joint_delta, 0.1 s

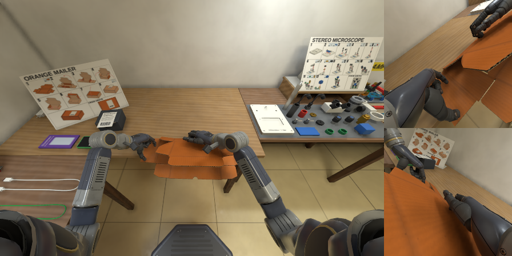R joints 35 23 -57 98 41 -64 -2, 484 -17 796, -1 35 -94, 84 51 18, 0, tips 64 96 80, 24 82 103, 5 87 109, -14 79 105, -32 68 91. L joints 60 27 -56 97 46 -79 -15, 480 210 777, -8 -20 -98, -92 39 -1, 50, tips 16 -2 124, 16 -89 126, 6 -43 72, -9 -41 65, -21 -39 59. Torso joints 502. Base. Head 0 48. Camera 104 -2 1362, 67 0 -74, 0 -100 0

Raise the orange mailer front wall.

R491503495481496489506500i499499503m499497505r501499501l500501500 L507480494482493517479499t499499501i499499500m500500500r500500499l500500500 T497 B500500500 E501500
